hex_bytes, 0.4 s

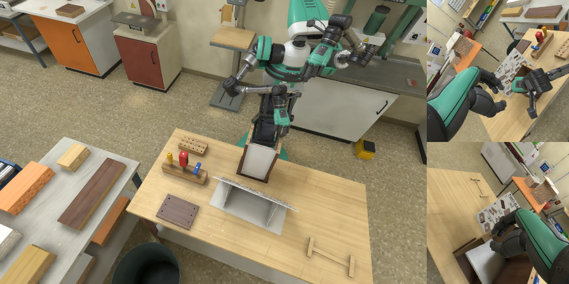R 378 862 721, 1 100 -8, 19 -8 -98, 14, tips 15 31 125, 23 58 125, 6 62 125, -10 40 66, -21 39 59. L 423 563 790, 6 100 0, 66 -4 75, 22, tips 15 -28 124, 24 -66 126, 7 -65 125, -10 -40 66, -21 -39 59. Base. Camera 1209, 2 80 60, 100 -3 0

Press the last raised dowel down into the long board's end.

8077E4813800800800C568008008007FF81F7F78008008008008008008008008008027F9802800800800C57800800800800800800800800800800800800800800800800800800
